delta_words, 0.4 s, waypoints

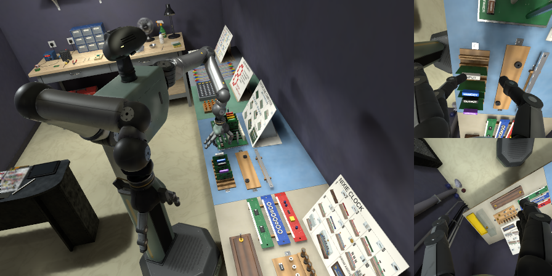R -211 603 473, 0 100 0, 34 0 94, 126, tips 0 -75 145, 23 74 147, 0 74 147, -23 74 147. L -42 1044 1342, -1 100 0, 99 1 14, 60, tips 0 40 145, 23 -102 129, 0 -38 147, -23 -102 129. Base. Camera 1188, -8 59 80, 99 13 0

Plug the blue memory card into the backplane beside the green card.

R down 1 near 2 L left 21 down 11 near 86 tipaway 0 open 1t500501500i500500500m500500499r500500500 B500500500
